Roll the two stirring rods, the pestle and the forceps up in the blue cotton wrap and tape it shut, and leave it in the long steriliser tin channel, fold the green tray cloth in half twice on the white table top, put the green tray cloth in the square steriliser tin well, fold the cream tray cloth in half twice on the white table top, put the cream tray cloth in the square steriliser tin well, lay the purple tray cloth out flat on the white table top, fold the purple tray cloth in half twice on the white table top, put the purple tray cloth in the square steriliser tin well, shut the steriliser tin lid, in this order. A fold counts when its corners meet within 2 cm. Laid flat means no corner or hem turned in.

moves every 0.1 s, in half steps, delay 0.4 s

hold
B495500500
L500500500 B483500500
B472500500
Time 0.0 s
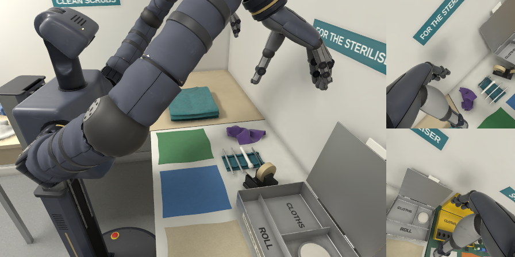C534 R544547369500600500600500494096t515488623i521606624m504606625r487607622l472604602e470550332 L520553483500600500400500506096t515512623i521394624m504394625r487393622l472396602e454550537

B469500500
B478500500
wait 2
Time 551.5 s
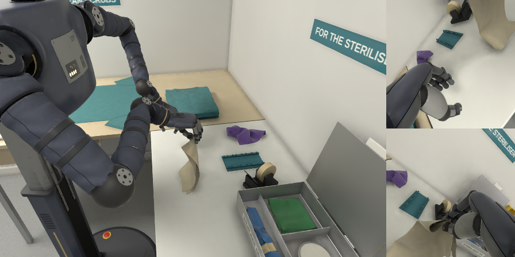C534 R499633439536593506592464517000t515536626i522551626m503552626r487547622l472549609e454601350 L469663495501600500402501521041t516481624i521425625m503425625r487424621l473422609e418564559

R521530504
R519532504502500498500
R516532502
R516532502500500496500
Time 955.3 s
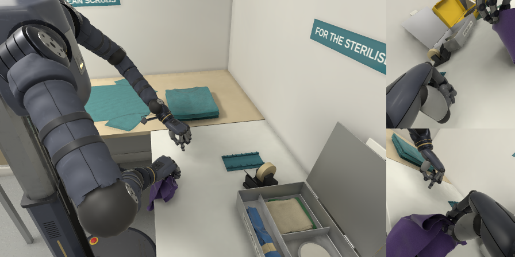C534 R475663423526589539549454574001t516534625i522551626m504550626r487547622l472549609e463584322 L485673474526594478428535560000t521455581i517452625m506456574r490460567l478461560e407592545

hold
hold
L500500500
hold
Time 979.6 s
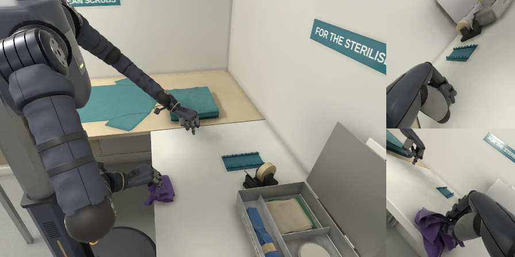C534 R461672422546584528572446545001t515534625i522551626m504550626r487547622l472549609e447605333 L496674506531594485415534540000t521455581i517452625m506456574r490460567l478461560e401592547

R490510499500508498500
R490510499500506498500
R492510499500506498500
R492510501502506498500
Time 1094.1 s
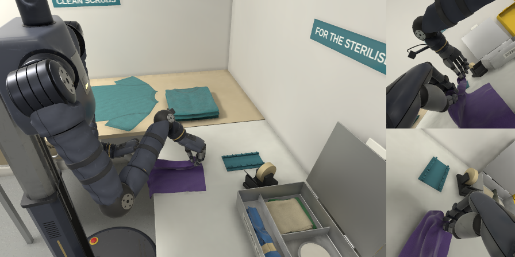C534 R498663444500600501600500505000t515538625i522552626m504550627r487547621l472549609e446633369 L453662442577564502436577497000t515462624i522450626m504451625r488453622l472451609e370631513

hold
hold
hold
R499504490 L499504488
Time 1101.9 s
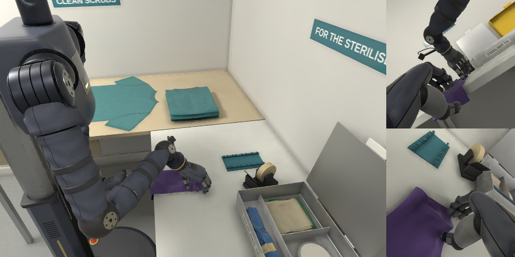C534 R499684428500600500600500506042t515518624i521575625m504575626r487576622l472576610e439632352 L444686424583556504444583497034t515478624i521429626m504428625r488428622l472426609e373637487

R502500500
R506500499
R510500501
R510500501
R508500501
R508500501
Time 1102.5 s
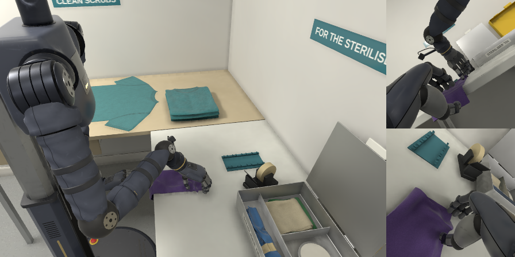C534 R499684428500600500600500506044t515517624i521576625m504576626r487577622l472579609e439632352 L444686424583556504444583497034t515478624i521429626m504428625r488428622l472426609e373637487

R508500501
R508498501
R508498499
R508496499
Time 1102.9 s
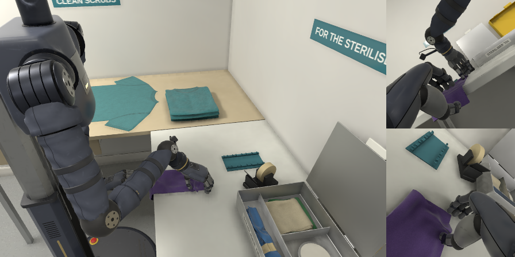C534 R501684428500600500600500506044t515517624i521576625m504576626r487577622l472579609e440632353 L444686424583556504444583497034t515478624i521429626m504428625r488428622l472426609e373637487

R506494499
R504490500
R502484500
R502480502
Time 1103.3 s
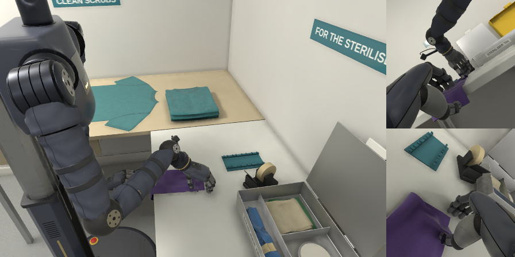C534 R503683428500600500600500506044t515517624i521576625m504576626r487577622l472579609e441632354 L444686424583556504444583497034t515478624i521429626m504428625r488428622l472426609e373637487

R500476502
R500474500
R500476500
R500482500
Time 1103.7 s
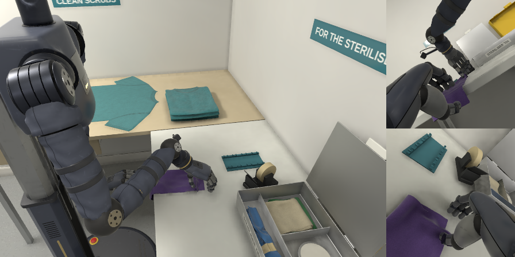C534 R504681428500600500600500506044t515517624i521576625m504576626r487577622l472579609e442631354 L444686424583556504444583497034t515478624i521429626m504428625r488428622l472426609e373637487

R500490500
hold
hold
R496508498500498498500
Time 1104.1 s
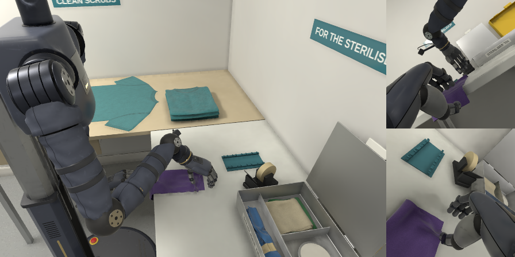C534 R504676428500600500600500506044t515517624i521576625m504576626r487577622l472579609e443631353 L444686424583556504444583497034t515478624i521429626m504428625r488428622l472426609e373637487

R491514495499498494500
R487518493501500492500e489500487
R487518495501500492500
R491518495501500492500
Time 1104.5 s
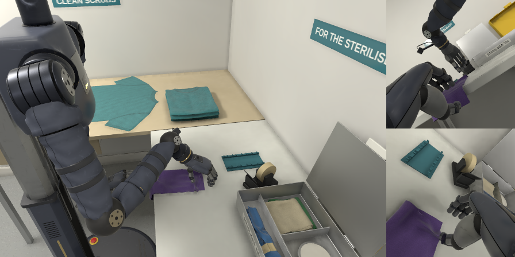C534 R504675428500600500600500506044t515517624i521576625m504576626r487577622l472579609e443631353 L444686424583556504444583497034t515478624i521429626m504428625r488428622l472426609e373637487

R493518495499500494500
R498516496500500496500
R506512499
R508506501
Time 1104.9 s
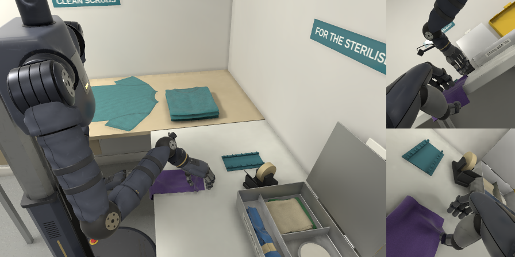C534 R502678427505600501600495507044t515517624i521576625m504576626r487577622l472579609e440631351 L444686424583556504444583497034t515478624i521429626m504428625r488428622l472426609e373637488

R510500503
R510500501
R510500501
R508500501
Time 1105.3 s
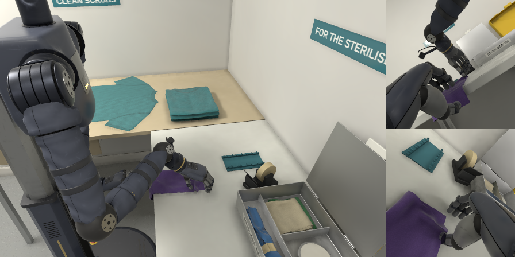C534 R502682426509600501599491507044t515517624i521576625m504576626r487577622l472579609e439631350 L444686424583556504444583497034t515478624i521429626m504428625r488428622l472426609e373637488

R508500503
R508502503
R508502501
R506502501
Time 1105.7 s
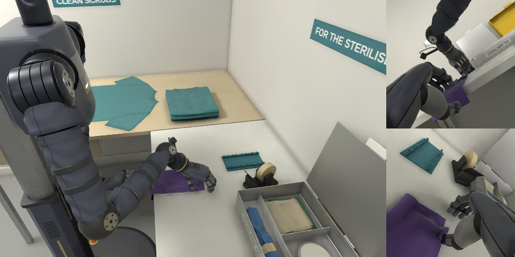C534 R504682426509600501599491507044t515517624i521576625m504576626r487577622l472579609e440631351 L444686424583556504444583497034t515478624i521429626m504428625r488428622l472426609e373637488

R506504501
R506504503
R506502503
R506502501
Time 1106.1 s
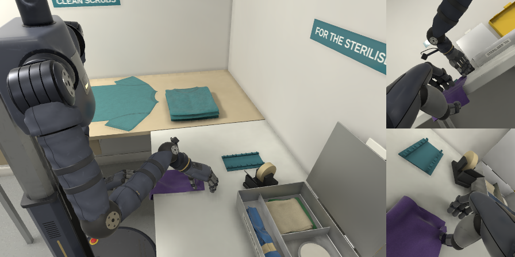C534 R506682427509600501599491507044t515517624i521576625m504576626r487577622l472579609e441631352 L444686424583556504444583497034t515478624i521429626m504428625r488428622l472426609e373637488

R506504501
R506504501
R506502501
R506502501
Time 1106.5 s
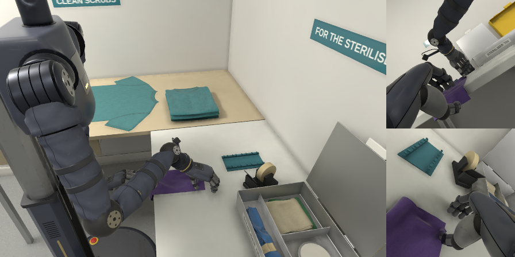C534 R507683427509600501599491507044t515517624i521576625m504576626r487577622l472579609e441631353 L444686424583556504444583497034t515478624i521429626m504428625r488428622l472426609e373637488

R508500501
R506496499
R506490499
R504482500
